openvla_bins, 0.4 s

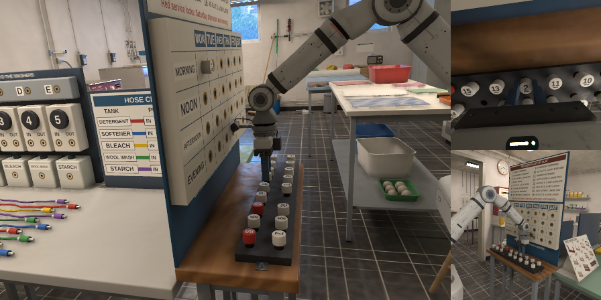R 120 72 946, 8 96 27, 25 -29 92, 26. Camera 1249, -7 -96 -28

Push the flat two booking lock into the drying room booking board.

132 98 116 139 117 169 1
